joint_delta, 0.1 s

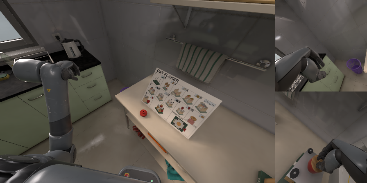R joints -46 17 68 137 61 -82 0, 149 -602 216, 2 0 -100, 82 -58 2, 7, tips 16 32 124, 24 54 126, 6 58 125, -14 43 57. L joints 10 20 22 136 14 -93 9, 500 421 317, 32 10 -94, -91 -24 -34, 14, tips 16 -31 123, 25 -62 124, 6 -62 124, -13 -40 66. Torso joints 694. Base. Camera 129 13 649, 68 11 -73, 16 -99 0

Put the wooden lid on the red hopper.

R500500499500500500500502t500500500i500502499m500502499r500500500 L500500500500500500500501t500501500i500500500m500500500r500500500 B500500500
